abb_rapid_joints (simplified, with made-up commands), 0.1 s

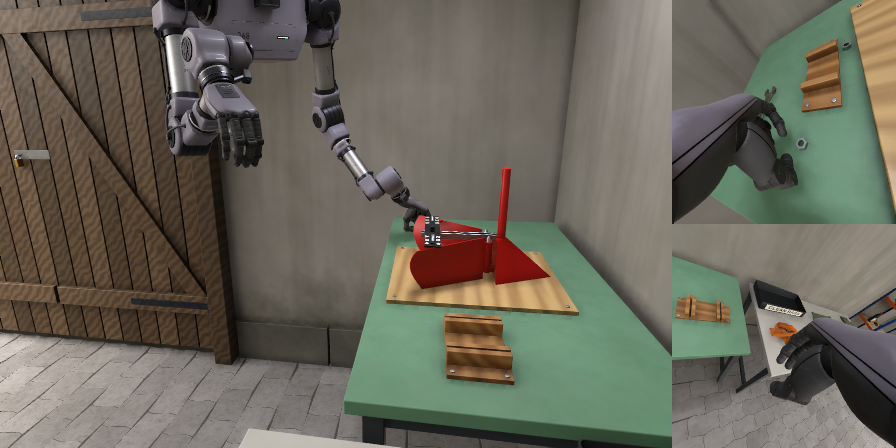R joints 8 5 124 4 -94 3, 474 -290 395, 0 0 -100, 100 0 0, 27, tips 15 26 125, 22 68 126, 5 68 125, -13 68 121, -33 69 109. L joints -20 14 63 -36 -42 107, 221 484 19, 0 0 -100, -28 -96 0, 15, tips 16 -25 108, 23 -66 109, 5 -44 74, -11 -40 66, -27 -37 60. Torso joints 733. Base. Camera 1238 -679 516, -75 59 -29, 62 78 -3
T_ROB_R: MoveAbsJ [7.7,5.3,123.7,4.4,-94.4,2.9], v10, fine, tool0;
T_ROB_R: g_MoveTo 27.0;
T_ROB_R: Set_thumb [14.6,25.8,124.7];
T_ROB_R: Set_index [22.3,67.6,125.6];
T_ROB_R: Set_middle [5.0,67.9,125.5];
T_ROB_R: Set_ring [-12.7,68.4,121.4];
T_ROB_R: Set_little [-32.6,68.5,108.9];
T_ROB_L: MoveAbsJ [-19.9,14.0,63.3,-36.4,-41.6,106.8], v10, fine, tool0;
T_ROB_L: g_MoveTo 14.6;
T_ROB_L: Set_thumb [15.6,-25.4,108.0];
T_ROB_L: Set_index [22.7,-66.4,109.2];
T_ROB_L: Set_middle [5.0,-43.6,73.8];
T_ROB_L: Set_ring [-11.3,-40.2,65.9];
T_ROB_L: Set_little [-27.0,-37.5,59.7];
Set_torso [732.5];
Set_base [0.0,0.0,0.0];

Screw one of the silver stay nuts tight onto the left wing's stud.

T_ROB_R: g_MoveTo 27.4;
T_ROB_R: Set_thumb [14.8,25.8,124.7];
T_ROB_R: Set_index [22.6,68.2,125.6];
T_ROB_R: Set_ring [-13.0,68.6,121.9];
T_ROB_R: Set_little [-32.8,68.1,108.9];
T_ROB_L: g_MoveTo 9.5;
T_ROB_L: Set_thumb [15.6,-26.4,108.0];
T_ROB_L: Set_index [22.7,-67.4,109.1];
T_ROB_L: Set_middle [5.0,-43.6,74.8];
T_ROB_L: Set_ring [-11.3,-40.2,66.9];
T_ROB_L: Set_little [-27.0,-37.5,58.7];
Set_base [0.1,0.0,0.0];
